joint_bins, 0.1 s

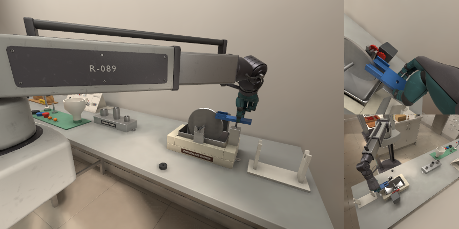R joints 43 90 163 25 -61 -43, 632 -433 197, 0 2 -100, 99 -11 0, 33, tips 15 20 122, 24 69 123, 5 68 122, -8 29 72, -16 29 63. Torso joints 679. Base. Camera -77 -400 416, 89 34 -31, 36 -93 3

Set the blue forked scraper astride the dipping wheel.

128 127 129 127 127 129 51 128 128 128 128 128 128 128 128 128 128 128 128 128 128 128 128 128 128 128
